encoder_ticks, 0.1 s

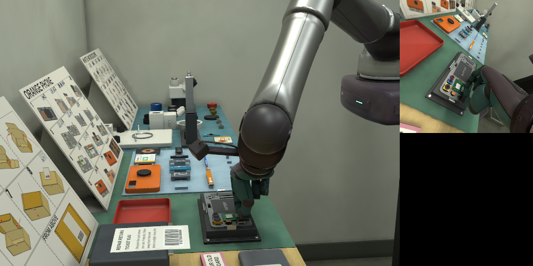R joints -42 72 15 57 141 -88 -25, 473 341 28, 1 -5 -100, 2 -100 5, 0, tips 17 40 105, 20 51 107, 7 44 64, -10 42 57, -22 42 52. Torso joints 719. Base. Camera 589 1148 406, -5 -97 -25, -100 6 -2
1566,2869,2222,2697,3653,1046,1759,0,17,40,105,20,51,107,7,44,64,-10,42,57,-22,42,52,719,0,0,2048

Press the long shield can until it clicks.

1587,2832,2223,2758,3648,1068,1766,6,17,31,107,18,63,108,6,44,72,-10,41,62,-21,40,57,719,0,0,2048
